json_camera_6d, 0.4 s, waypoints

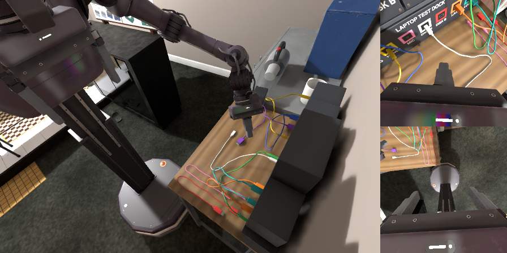R -184 -56 318, 15 62 77, -61 67 -42, 110. L 227 28 686, 23 94 24, -97 24 1, 0. Base. Camera 676, -16 -62 -77
{"right": {"position": [-0.184, -0.056, 0.318], "rotation": [0.774, 0.409, -0.484, -0.615, 0.670, -0.416], "gripper": 0.110}, "left": {"position": [0.227, 0.028, 0.686], "rotation": [0.050, 0.233, -0.971, -0.971, 0.238, 0.007], "gripper": 0.000}, "base": [0.000, 0.000, 0.000]}

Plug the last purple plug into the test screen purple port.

{"right": {"position": [-0.183, -0.056, 0.318], "rotation": [0.774, 0.409, -0.484, -0.615, 0.670, -0.416], "gripper": 0.110}, "left": {"position": [0.221, 0.018, 0.727], "rotation": [-0.219, 0.290, -0.932, -0.975, -0.023, 0.222], "gripper": 0.000}, "base": [0.000, 0.000, 0.000]}
